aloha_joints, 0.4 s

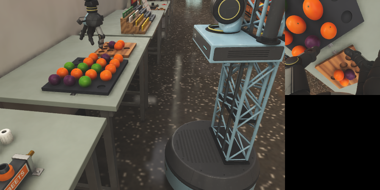R joints 9 40 -12 97 11 44 21, 730 -207 936, 0 0 -100, 68 -74 0, 68, tips 0 -47 176, 30 124 157, 0 44 178, -30 119 162. Torso joints 518. Camera 448 1068 1318, 1 -86 -51, -100 0 -2
[0.150, 0.700, -0.210, 1.688, 0.197, 0.774, 0.375, 0.45, 0.000, -0.047, 0.176, 0.030, 0.124, 0.157, 0.000, 0.044, 0.178, -0.030, 0.119, 0.162, 0.518]

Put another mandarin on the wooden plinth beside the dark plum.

[0.091, 0.730, -0.214, 1.668, 0.212, 0.760, 0.461, 0.45, 0.000, -0.047, 0.176, 0.030, 0.124, 0.158, 0.000, 0.045, 0.178, -0.030, 0.121, 0.159, 0.518]
